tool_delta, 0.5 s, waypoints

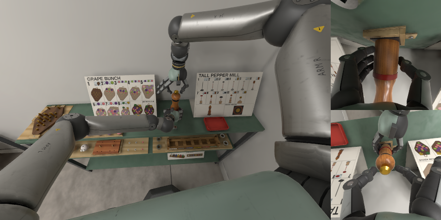R 62 407 493, 0 100 0, -100 0 -3, 41, tips 0 -30 144, 23 102 129, 0 29 146, -23 102 129. L 62 575 487, 25 52 82, -96 0 29, 51, tips 0 35 145, 23 -32 146, 0 -34 146, -23 -31 147. Base. Camera 635, 0 76 65, 100 0 0

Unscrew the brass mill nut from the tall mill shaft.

R499500501500500628491t500504500i500500500m500495500r500500500 L506501503500500500485t500467489i500518496m500520495r500517495 B500500500
